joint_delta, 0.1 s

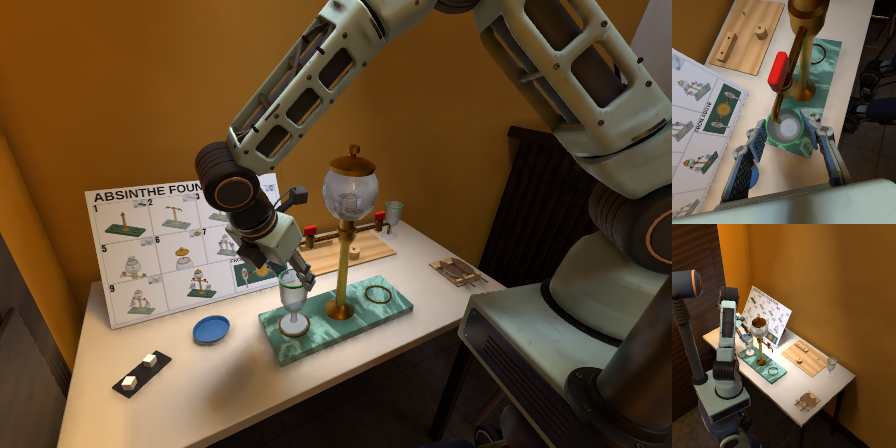R joints -55 43 18 99 -46 63 145, 321 378 163, 36 -35 -86, -71 -70 -1, 57. Torso joints 393. Base. Camera -164 459 535, 84 -28 -46, -29 -96 6

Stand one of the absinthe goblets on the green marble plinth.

R498505498500498496504491
